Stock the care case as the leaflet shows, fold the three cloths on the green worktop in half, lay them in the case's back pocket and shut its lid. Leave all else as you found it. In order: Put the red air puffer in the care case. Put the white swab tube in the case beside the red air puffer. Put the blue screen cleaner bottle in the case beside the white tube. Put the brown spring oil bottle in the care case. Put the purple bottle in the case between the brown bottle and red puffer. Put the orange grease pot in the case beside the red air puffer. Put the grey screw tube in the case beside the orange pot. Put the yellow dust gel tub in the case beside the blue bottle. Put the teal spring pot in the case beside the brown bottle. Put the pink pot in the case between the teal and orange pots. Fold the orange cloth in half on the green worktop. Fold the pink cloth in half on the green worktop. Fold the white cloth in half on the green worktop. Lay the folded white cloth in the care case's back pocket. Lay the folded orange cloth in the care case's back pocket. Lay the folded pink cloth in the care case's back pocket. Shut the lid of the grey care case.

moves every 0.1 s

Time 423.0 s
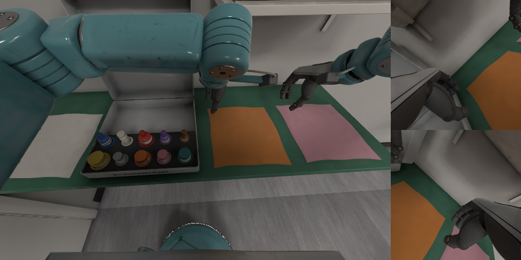C553 R573568332500600500496500600036t515521625i521573626m504572625e630521259 L513568329500600500504500400043t515482624i521424626m504424626e441523304

Re498486498 Le500491494
R500501500e498484498 Le500491493
Re498483499 Le501490493
Re497483499 Le501489493
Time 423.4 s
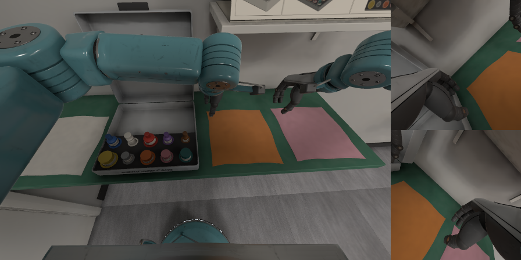C553 R573577336500600500496500600036t515521625i521573626m504572625e629523263 L513577334500600500504500400043t515482624i521424626m504424626e441527306

Re497484499 Le501490493
Re497483499 L500500500500500500500e501489493
Re497484500 Le502490493
R500500500e497484500 Le502490493
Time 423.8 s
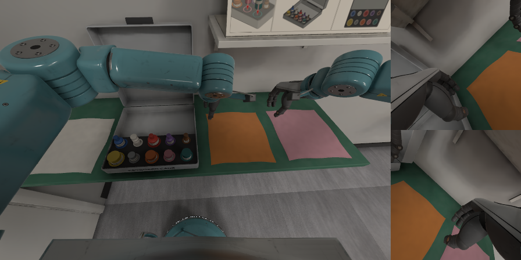C553 R573586341500600500496500600036t515521625i521573626m504572625e627525267 L513586338499600500504500400043t515482624i521424626m504424626e441532307

Re497485500 Le501490493
R500499500e497488500 L500500500e501492495
R500499500e498491500 L500499500e501494496
R500499500e499494500 Le501496497
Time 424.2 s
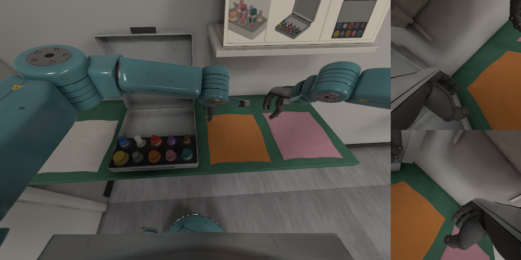C553 R573592344500600500496500600036t515521625i521573626m504572625e626526270 L513592341500600500504500400043t515482624i521424626m504424626e442535307

Re500496499
hold
hold
hold
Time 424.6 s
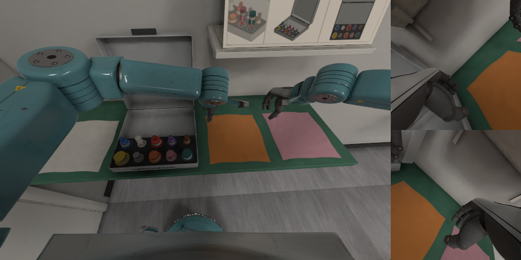C553 R573592344500600500496500600036t515521625i521573626m504572625e626526270 L513592342500600500504500400043t515482624i521424626m504424626e442535307

hold
hold
R500502499t500497499i500503499m500503500 L501502499t500502501i500499500m500498500
R499505497t500494499i500505499m500506500 L502505497
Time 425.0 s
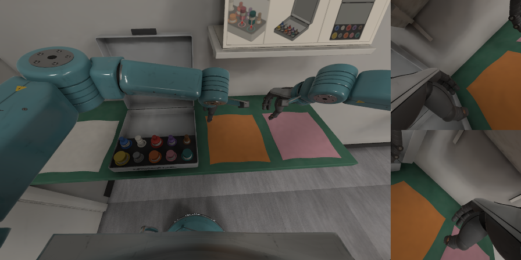C553 R573593344500600500496500600039t515520624i521574625m504574625e626526270 L514593341500600500504500400045t515483625i521423626m504423626e442535307

R497510494t500495500i500505500 L504509494t500502500
R496514492 L505513492
R495519489 L507518489
R495522486 L508522488
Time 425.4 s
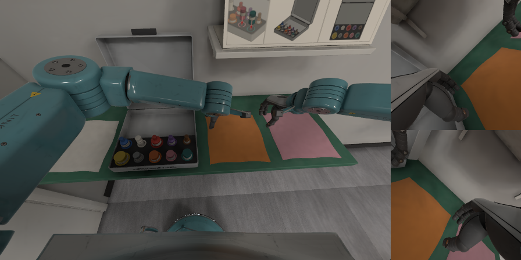C553 R571600340500600500496500600047t515516624i522578626m504578625e626528271 L516600337500600500504500400047t515484624i521423626m504422626e444538307

R495524486 L508525488500499500500
R495525488 L508525489e510512498
R496523492 L505523492
R497521495 L504520495
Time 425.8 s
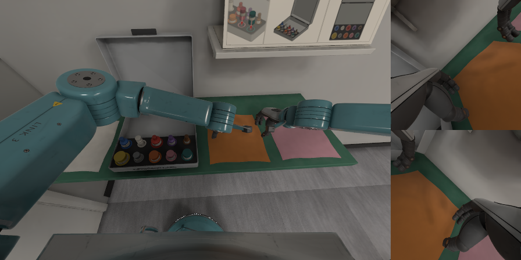C553 R570610335500600500496500600047t515516624i522578626m504578625e626533271 L519610333499600500505500400047t515485624i521423626m504422626e448544307

R499517497 L502517497
R500513498 L501513498
R500509499 L500509499
R500506500e500507500 L500506500
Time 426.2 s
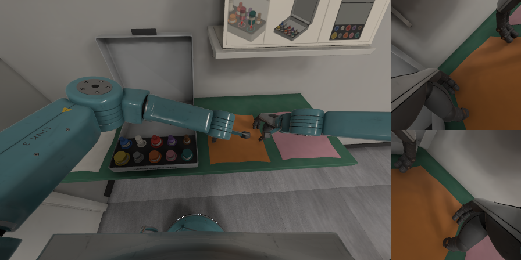C553 R569615335500600500496500600047t515516624i522578626m504578625e626536272 L519615333500600500505500400047t515485624i521423626m504422626e449548306

L500503500
L500501500
R500500500
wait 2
R500501500 L500501500
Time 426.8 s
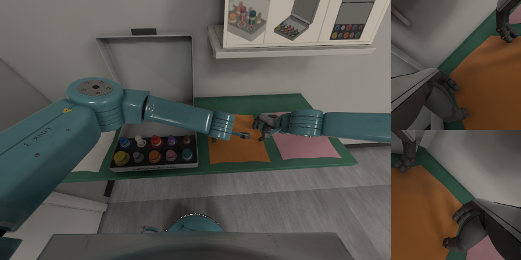C553 R569616335500600500496500600047t515516624i522578626m504578625e626537272 L519616333500600500505500400047t515485624i521423626m504422626e449548306

R500502500 L500502500
R500504500 L500503500
R500504500 L500503500
R500503500 L500503500
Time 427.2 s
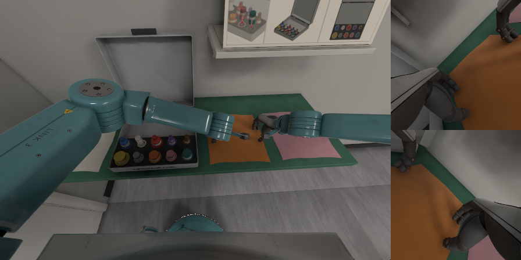C553 R569617335500600500496500600047t515516624i522578626m504578625e625537272 L519617333500600500505500400047t515485624i521423626m504422626e449549306

R500503500 L500503500
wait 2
Li500499500
R500503500i499500500m501500501 L500502500
Li500499499
L500503500m501500500
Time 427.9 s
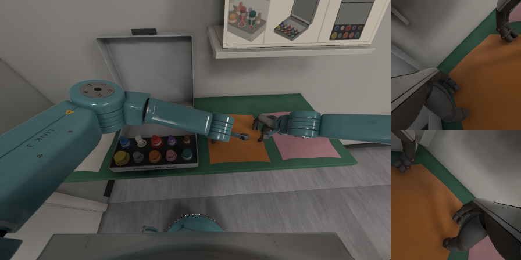C553 R569617335500600500496500600048t515515625i521578626m504577625e625538273 L519617333500600500505500400048t515485624i521422625m504422625e450550306

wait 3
R500504499t500502499m500501500 L501503500t501499500i500500501
hold
Ri501500499
Rt500502500
hold
Ri500500501m501501501
Rt500503501i500498501m500498501 Lt501497500i500503500m500503500
Rt500505500i500496500m500496500 Lt500495500i500506500m500505500
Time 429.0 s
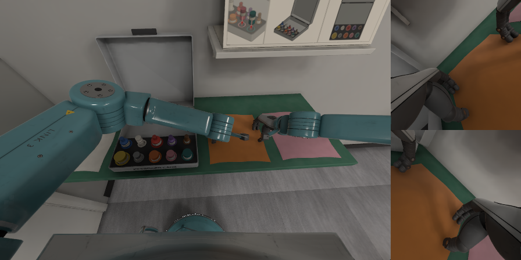C553 R570617335500600501496499600047t515516624i521577625m504578625e625538273 L519617333500600501505501400047t515484624i521422626m505422625e450550306

Rt500505500i500495500m500495500
R500503500i500495500m500495500 Lt500495500i500506500m500505500
Rt500501500i500496500m500499500 Lt500495500i500501500m500505500
Ri500495500m500501500 Lm500505500
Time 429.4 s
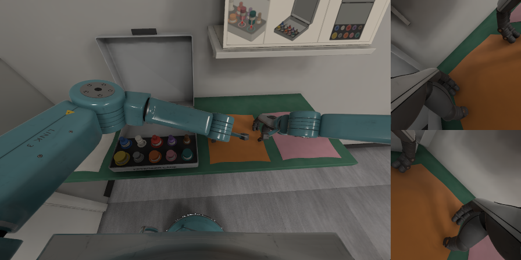C553 R569617335500600500496500600042t515517624i521572625m504575625e625538273 L519617333500600501505501400040t515481625i521424626m505428625e450550306

Ri500495500 Lt500495500m500505500
R500504499i500495500 Lt500495500m499505500
Ri500495500 Lt501494500m499505500
Ri500494500 L500503500t501494500m500505500
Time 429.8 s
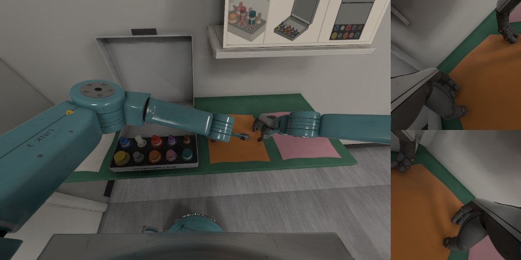C553 R569617335500600500496500600040t515517624i521568626m504576625e625538273 L519617333500600501505501400036t514479625i521423626m504434626e450550306

Ri500494500 Lt501498500m500506500
Rt501506500i500495499m500498500
R500504498t501515498i499490497m500495499 Lm500506499
Rt502523495i499485495m500492498 Lt501489498i500506499m500503499
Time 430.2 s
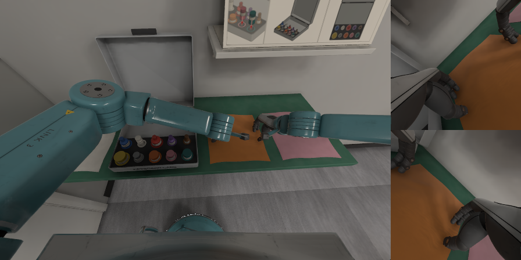C553 R569617335500600501496499600035t515519624i521563625m504575625e625538273 L519617333500600500505500400034t515479625i521424626m504438626e450550306

Rt502523494i499487495m500492498 Lt502480496i500511498m500505498
Rt502518495i500492497m500493499 Lt502474493i500515497m501507497
Ri500496499m500494500 Li500512497m501507497
Rt500507499i500495500 Lt501488496i500508498m500507498
